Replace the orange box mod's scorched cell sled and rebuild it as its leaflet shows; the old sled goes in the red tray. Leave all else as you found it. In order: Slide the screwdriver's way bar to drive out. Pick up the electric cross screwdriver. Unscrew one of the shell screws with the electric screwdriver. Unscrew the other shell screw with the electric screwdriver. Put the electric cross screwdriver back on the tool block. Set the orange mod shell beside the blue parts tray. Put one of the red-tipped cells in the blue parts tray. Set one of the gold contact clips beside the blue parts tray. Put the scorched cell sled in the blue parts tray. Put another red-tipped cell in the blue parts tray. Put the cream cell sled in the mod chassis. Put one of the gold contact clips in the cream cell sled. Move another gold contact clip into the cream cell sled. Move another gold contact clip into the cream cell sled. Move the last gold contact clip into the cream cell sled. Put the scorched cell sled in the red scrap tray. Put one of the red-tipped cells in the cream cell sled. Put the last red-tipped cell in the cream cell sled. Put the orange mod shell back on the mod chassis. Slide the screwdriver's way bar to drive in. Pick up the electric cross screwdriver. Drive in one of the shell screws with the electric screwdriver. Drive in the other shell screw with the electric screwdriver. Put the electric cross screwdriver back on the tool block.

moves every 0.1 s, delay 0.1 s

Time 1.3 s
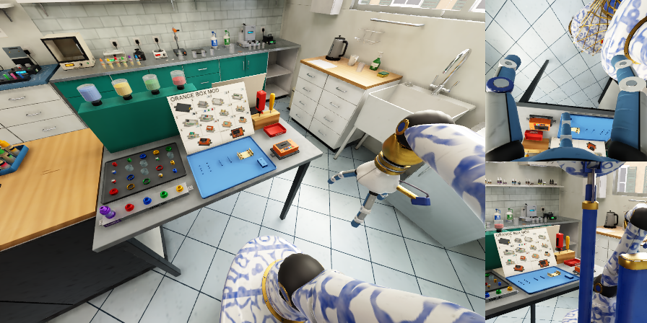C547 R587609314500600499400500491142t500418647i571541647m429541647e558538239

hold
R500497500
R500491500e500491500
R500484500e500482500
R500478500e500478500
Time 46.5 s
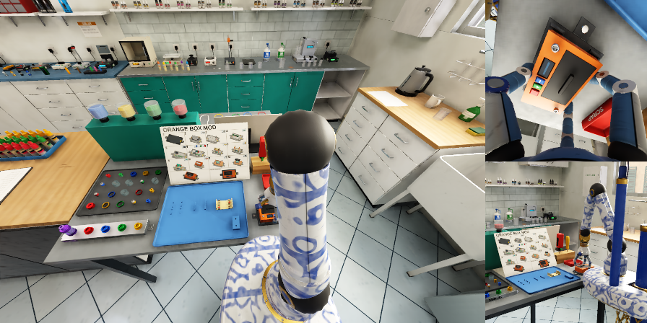C547 R535670338500600500490500600079t500440646i532525646m465525646e522539296

Ri494485497m503488499
R500497500
R501493500i495484498m503488499
R501490500
R500489500
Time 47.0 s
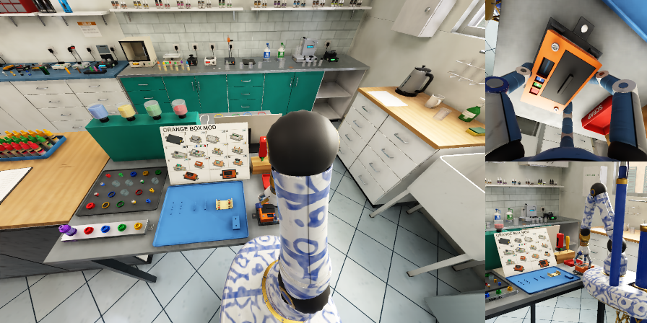C547 R535668338500600500490499600079t500440646i532524646m465524646e522538295

R500485500i496484498m501488499
R500480500
R494479498
R483482496
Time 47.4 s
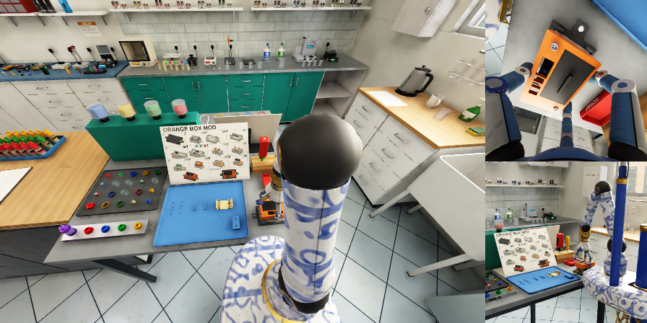C547 R534660338500600501490499599080t500439646i532523646m464523646e526535286

R468488494i498484498m500489499
R454495491
R445499488
R441501487m499488499
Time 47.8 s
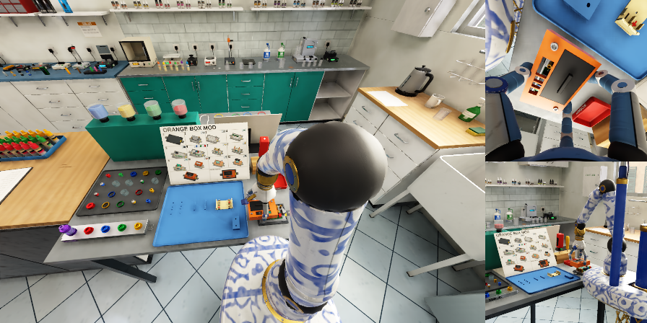C547 R516657334501600501490500600080t500439646i532523646m464523646e525533280

R441501487
R441500487
R441500487e475505496
R441500487e472507496
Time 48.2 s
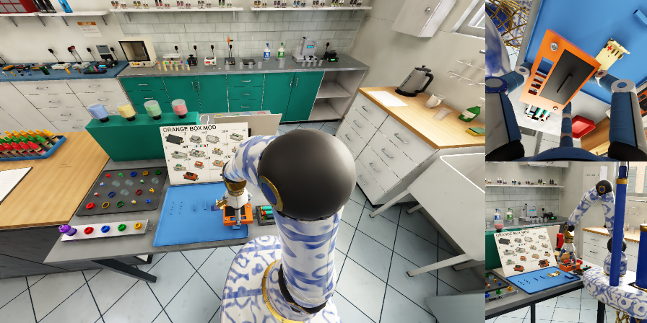C547 R494657329501600501490499600080t500439646i532523646m463522646e518534279

R440500487e472508496
R441500487e471510496
R441501487
R441501487
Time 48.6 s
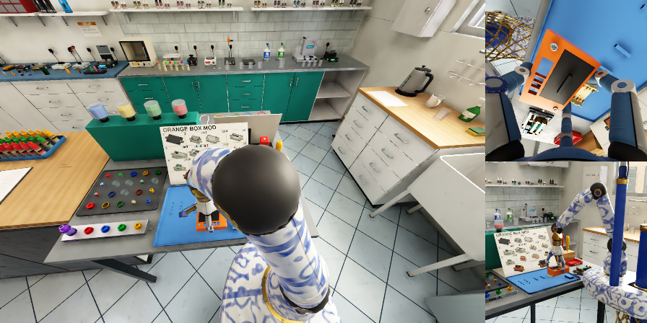C547 R468658324501600501490499600080t500439646i532523646m463522646e506538277

R441501488500501502500
R441501488
R447507488499500501500
R456518490
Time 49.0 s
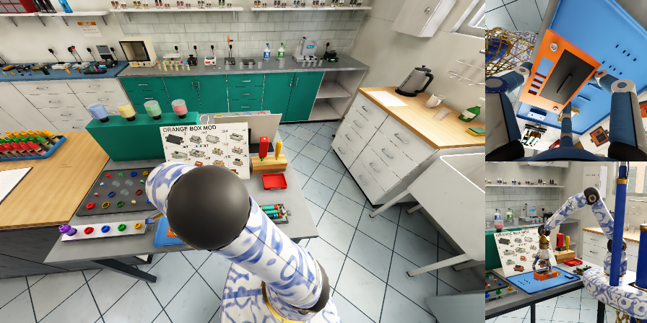C547 R440659318501600501491499600080t500439646i532523646m463522646e489547275

R470524494
R486523498
R497516500
R500507501
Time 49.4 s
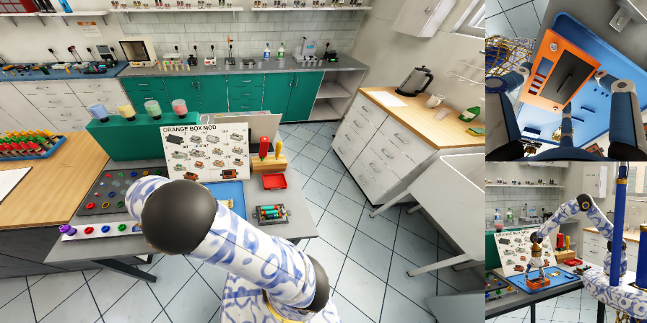C547 R432668316501600500491500600080t500439646i532523646m463522646e481553276

hold
hold
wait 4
R501500501
R502502502501499501500
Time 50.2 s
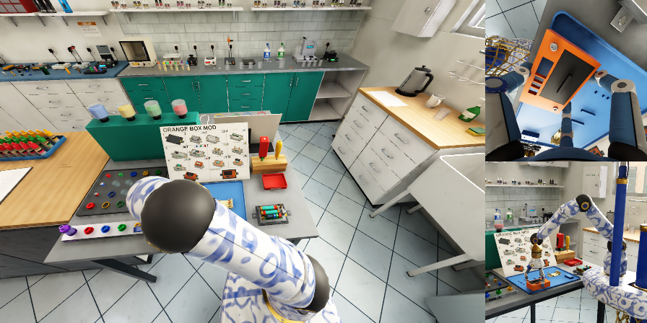C547 R432669316500600500491500600080t500439646i532523646m463522646e481554277

R503503503502499501500
R503503503502499500500
R502503503
R501504502501499500500
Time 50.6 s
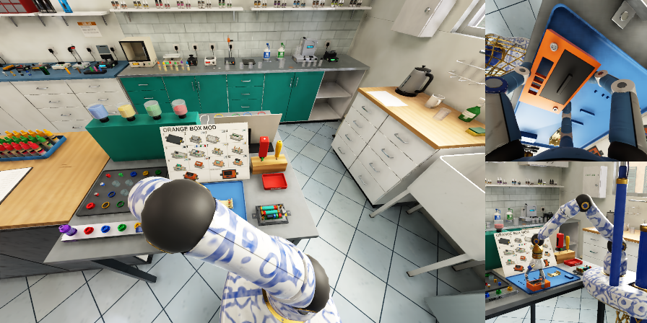C547 R433670317499600503489497599080t500439646i532523646m463522646e480554277

R501504500
R500504499
R500504500
R500499500
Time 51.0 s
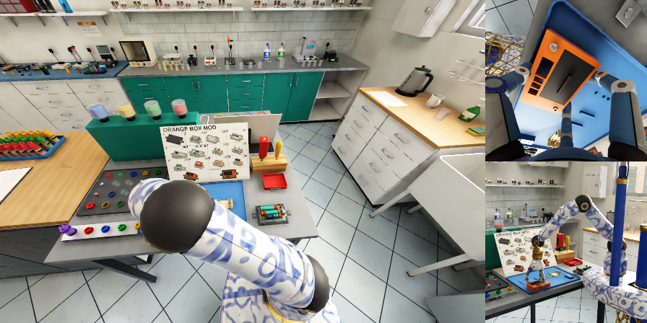C547 R433672318499600503489497599080t500439646i532523646m463522646e480555277

hold
hold
hold
hold
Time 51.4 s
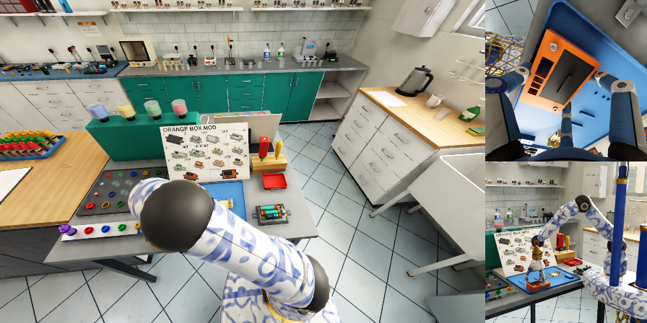C547 R433672318499600503489497599080t500438646i532523646m463522646e480555277

hold
Rt501517500i497487498m500492499
Rt501511502i504491501m493495501
Rt500499504i517505504m484505503
Rt500486503i532515502m471514502
Rt500483500i535517499m471517499
hold
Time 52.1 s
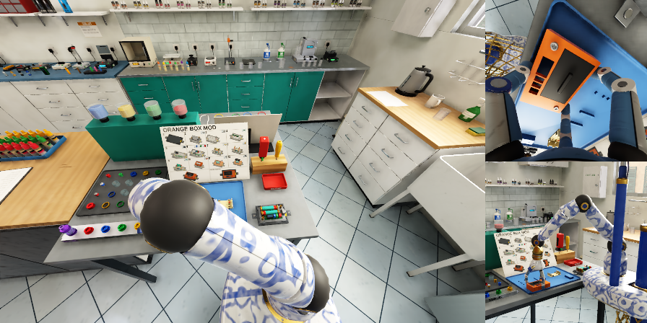C547 R433672318499600503489497599114t500431649i553531650m443531650e480554277

Rt500492498i512506497
Rt500496499
hold
Rt500498499
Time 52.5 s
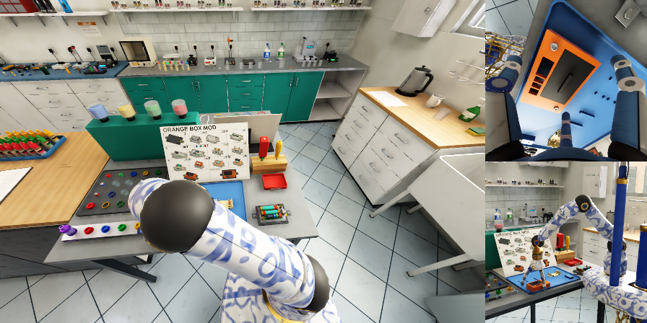C547 R433672318499600503489497599142t500419647i571540647m430540647e480554277

R500494500t500510500i496498500m504498500
R501483500t500513500i491495500m509495500
R502473501t500512500i491495500m510495500
R505467501499500500500t500508499i491495499m509495499
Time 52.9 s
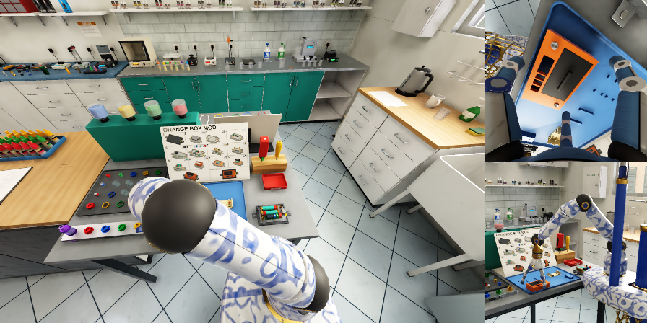C547 R433668318499600504489496599135t500426647i566538647m434538647e482553276

R514470504498500500500t500506500i491495499m509495499
R529481508496500499500t500505500i491495500m509495500
R541492512494501499500t500505500i490495500m510494500
R546498514493501499500t500506500i490494500m511494500
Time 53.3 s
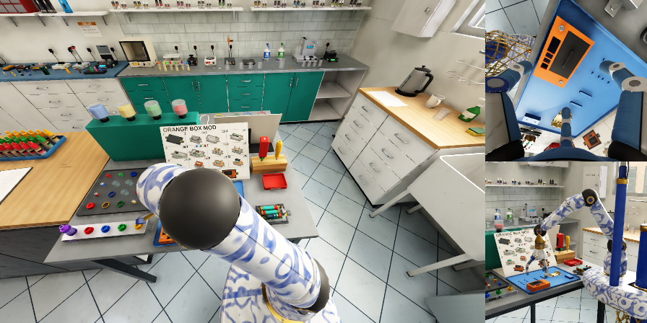C547 R442656320499600499489501599109t500436647i554531647m447531647e493545278

R547501514493500499500t500507500i490494500m510494500
R547502514494500499500t500508500i490494500m510494500
R548502514494500498500t500508500i490494497m510494495
R548502514493500498500t500508500i490494493m510494492
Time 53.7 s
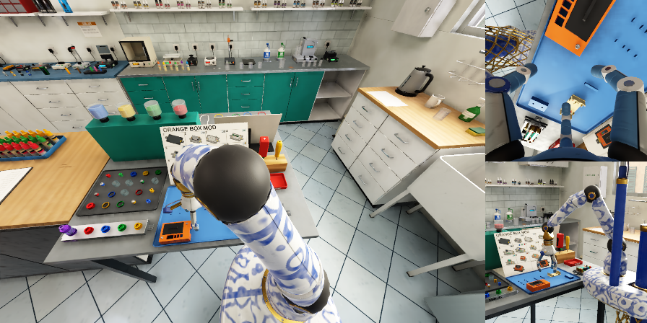C547 R463657326500599489489511599084t500445647i542524647m459524647e502541284

R547502514493500498500t500508500i490494489m510494488e509499512
R547502514493500499500t500510497i489494489m510494490
R547502513493500499500t500512492i490495492m510494493
R548502514494500498500t500512489i492496496m503498497
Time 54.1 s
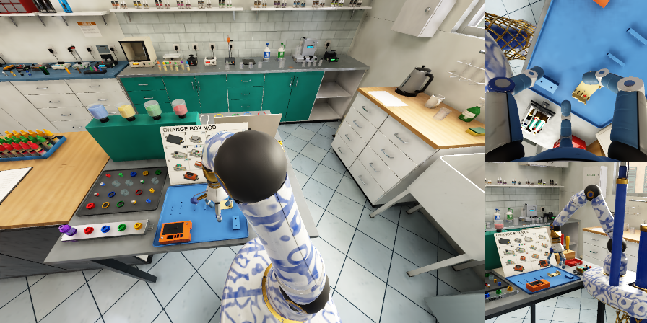C547 R484658331500598479489521597056t500456645i528516635m473516634e507541290

R547503514494500498500t500512489i498499499m503498499
R547503513493501498500t500510493i497498500m503499500
R547502514493501498500t500508497
R548502514494500499500t500502501i498499499m501500499
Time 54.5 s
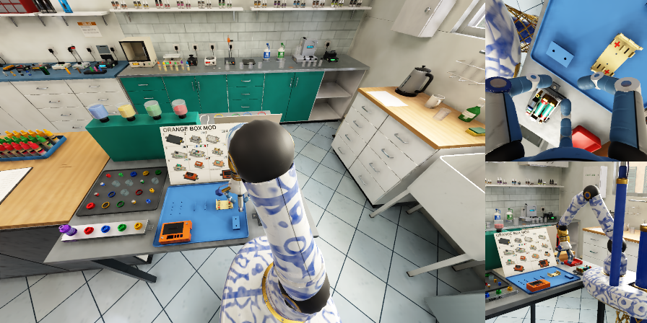C547 R502659336502595470490530595040t500470634i523514633m476513632e509542297

R547502513494500499500t500497502i495497497m504497498e505510523
R546503513494500498500t500497499i500499500m500499500
R541508511494500498500t500503498i501500501m500500501
R532516506495500499500
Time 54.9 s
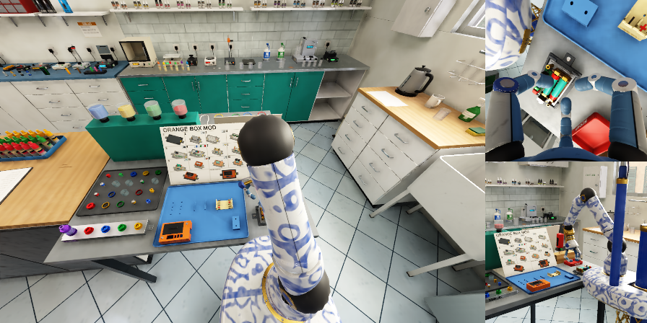C547 R525660342503592460491540591035t500470634i520511632m479512632e513548310

R520521501
R508521499
R502516498
hold
